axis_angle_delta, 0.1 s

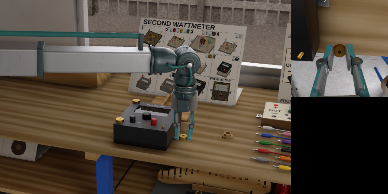R 975 366 59, 0 0 -100, 100 4 0, 22. Base. Camera 1167 -916 702, -22 90 -38, 97 24 1

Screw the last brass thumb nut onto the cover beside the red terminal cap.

position: -1.4 0.1 4.2; rotation: 0.00 0.00 1.00 31.0; gripper: 1.3
